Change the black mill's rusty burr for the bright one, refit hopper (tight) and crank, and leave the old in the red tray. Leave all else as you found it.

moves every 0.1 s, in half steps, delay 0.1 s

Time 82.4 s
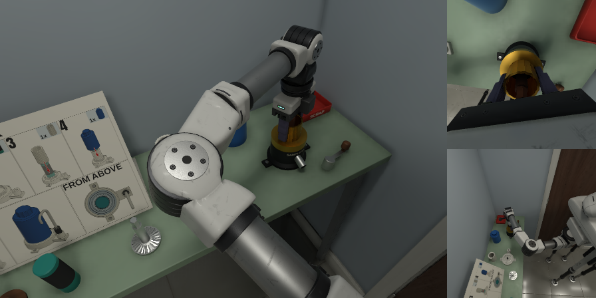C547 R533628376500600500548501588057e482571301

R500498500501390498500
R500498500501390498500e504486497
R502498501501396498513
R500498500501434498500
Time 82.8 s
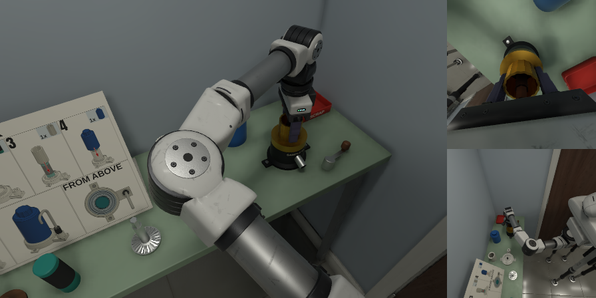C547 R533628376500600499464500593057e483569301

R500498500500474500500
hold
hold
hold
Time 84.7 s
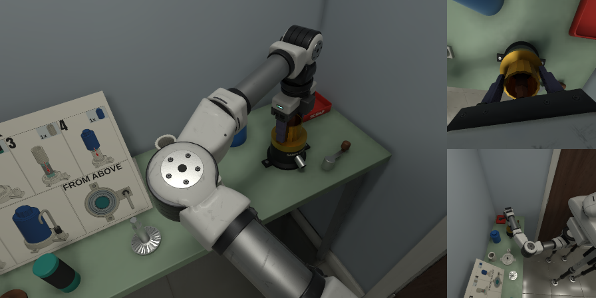C547 R533628376500600500582500557070e480579303

R500502500500616500500
R500500500500616500500
R500500500502616501500
R500500500502618501500
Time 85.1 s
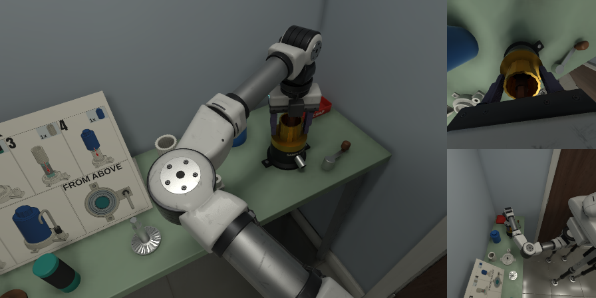C547 R533628376500600500597499477070e480583304

R500500500499618502500
R502500501499618502500
R500500500500616500500e502496501
R500500500500616500500
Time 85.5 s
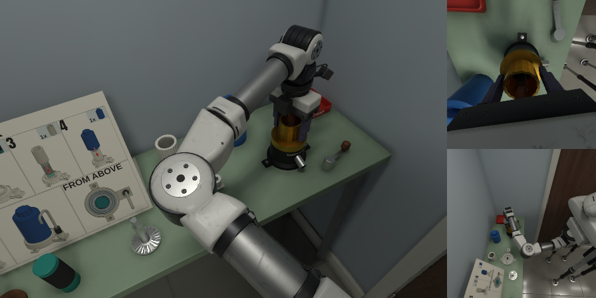C547 R533628376500600500549500413070e480585305

R500500500500616500500
R500500500500618500500
R500500500502618501500
R500500500502618501500e498488495
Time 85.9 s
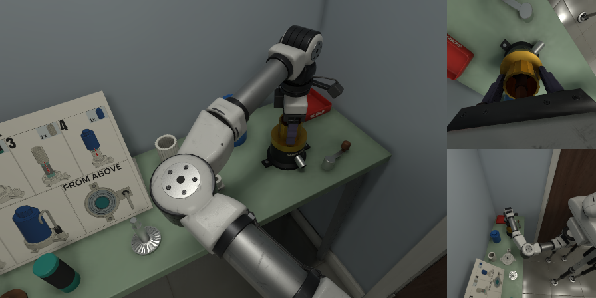C547 R533628376500600500468500405070e480587305

R500500500500610500460
R500500500500572500460e501488498
R500500500500530500460
R500500500
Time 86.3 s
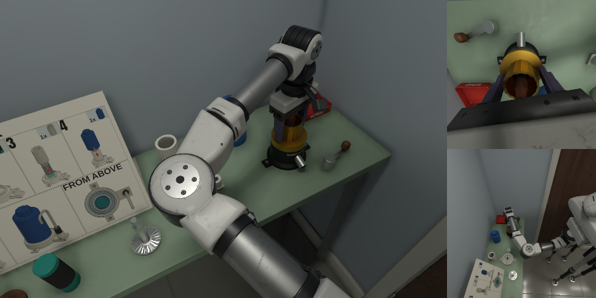C547 R533628376500600500418500443070e480584304

hold
R500500500500500500460
R500500500500500500490
R500500500500500500490
R500500500500500500490
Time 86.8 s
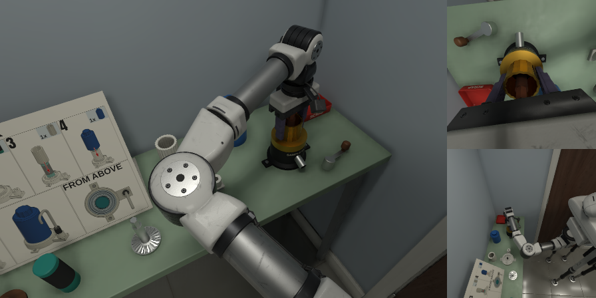C547 R533628376500600500418500443058e480584304

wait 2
R500500500500454500500
R500500500500406500500
R500500500500384500500
R500500500501384498500
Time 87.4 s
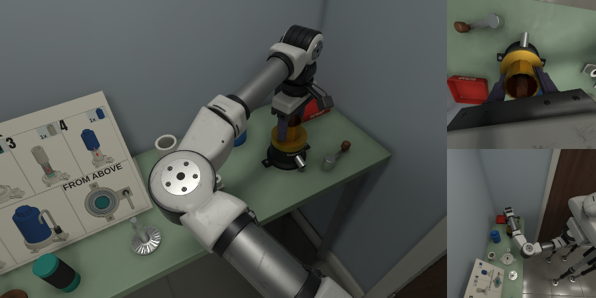C547 R533628376500600500448500415058e480581304

R500500500501384498500
R500500500501382498500
R500500500501382498500
R502500501501382498500
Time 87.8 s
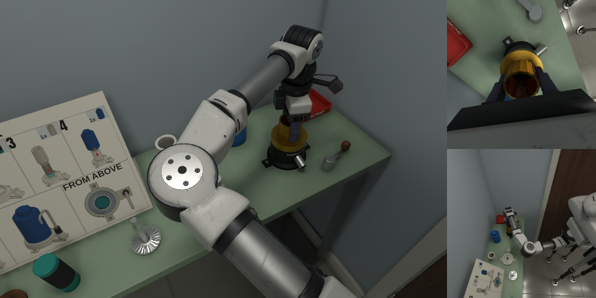C547 R533628376500600500538500408058e481577303

R502500501501384498500
R502500501500384500500
R500500500500382500500
R500500500500382500500e505482496
